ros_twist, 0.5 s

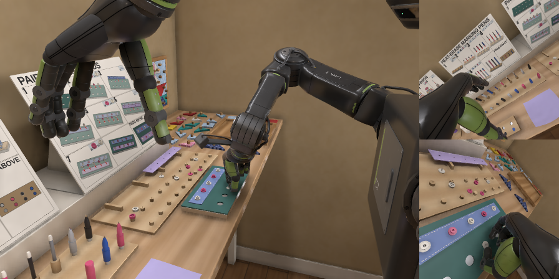R 418 -182 16, 0 0 -100, 44 -90 0, 8, tips 17 30 106, 18 64 108, 6 43 69, -10 41 61, -22 40 55. L 424 285 327, 0 0 -100, -100 0 0, 96, tips 15 12 123, 21 -106 124, 4 -106 125, -13 -107 122, -28 -104 102. Base. Camera 214 566 435, 31 -89 -34, -94 -33 0

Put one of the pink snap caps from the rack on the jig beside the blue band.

right_twist: {linear: {x: 0.000, y: 0.000, z: 0.019}, angular: {x: 0.00, y: 0.00, z: 0.00}}
right_gripper: {position: 0.010}
right_thumb: {thumb_x: 0.000, thumb_y: -0.002, thumb_z: 0.002}
right_index: {index_x: -0.001, index_y: -0.001, index_z: 0.001}
right_middle: {middle_x: 0.000, middle_y: 0.000, middle_z: 0.011}
right_ring: {ring_x: 0.000, ring_y: -0.001, ring_z: 0.010}
right_little: {little_x: 0.001, little_y: -0.002, little_z: 0.008}
left_twist: {linear: {x: 0.000, y: 0.000, z: 0.000}, angular: {x: 0.00, y: 0.00, z: 0.00}}
left_gripper: {position: 0.096}
left_thumb: {thumb_x: 0.000, thumb_y: 0.000, thumb_z: 0.000}
left_index: {index_x: 0.000, index_y: 0.000, index_z: 0.000}
left_middle: {middle_x: 0.000, middle_y: 0.000, middle_z: 0.000}
left_ring: {ring_x: 0.000, ring_y: 0.000, ring_z: 0.000}
left_little: {little_x: 0.000, little_y: 0.000, little_z: 0.000}
cmd_vel: {linear: {x: 0.000, y: 0.000}, angular: {z: 0.000}}
